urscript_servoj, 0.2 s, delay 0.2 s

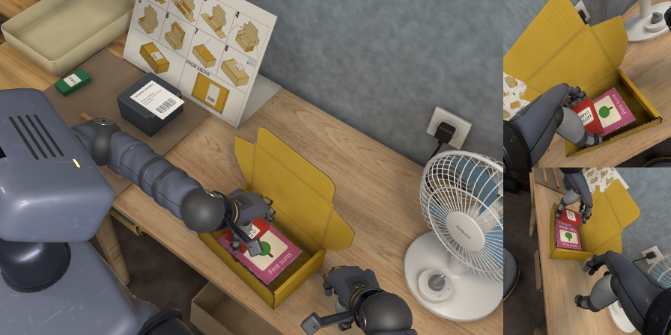R joints 37 83 -53 131 79 -46 -4, 390 -251 144, 0 0 -100, 64 77 0, 50, tips 15 14 124, 23 80 125, 7 79 125, -10 40 66, -21 39 59. L joints 54 16 -80 120 19 -105 84, 421 -24 114, 2 1 -100, -100 4 -2, 75, tips 16 -2 124, 21 -92 126, 4 -92 125, -13 -93 122, -28 -88 109. Torso joints 681. Base. Camera -30 -393 1116, 46 38 -80, 64 -77 1
servoj([0.6503, 1.4570, -0.9175, 2.2938, 1.3725, -0.7942, -0.0729]) # right
rq_move(121) # right
set_thumb([0.015, 0.014, 0.124]) # right
set_index([0.023, 0.080, 0.125]) # right
set_middle([0.007, 0.079, 0.125]) # right
set_ring([-0.010, 0.040, 0.066]) # right
set_little([-0.021, 0.039, 0.059]) # right
servoj([0.9411, 0.2761, -1.3974, 2.0999, 0.3375, -1.8387, 1.4579]) # left
rq_move(56) # left
set_thumb([0.016, -0.002, 0.124]) # left
set_index([0.021, -0.092, 0.126]) # left
set_middle([0.004, -0.092, 0.125]) # left
set_ring([-0.013, -0.093, 0.122]) # left
set_little([-0.028, -0.088, 0.109]) # left
set_torso([0.681])
set_base([0.000, 0.000, 0.0000])

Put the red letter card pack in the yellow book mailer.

servoj([0.6510, 1.4561, -0.9169, 2.2949, 1.3723, -0.7954, -0.0711]) # right
rq_move(120) # right
set_index([0.023, 0.080, 0.126]) # right
set_ring([-0.010, 0.041, 0.066]) # right
servoj([0.9448, 0.1143, -1.4339, 1.8882, 0.3016, -1.7650, 1.4511]) # left
rq_move(94) # left
set_thumb([0.016, -0.022, 0.124]) # left
set_index([0.020, -0.079, 0.126]) # left
set_middle([0.004, -0.088, 0.125]) # left
set_ring([-0.012, -0.089, 0.122]) # left
set_base([0.000, 0.000, -0.0002])
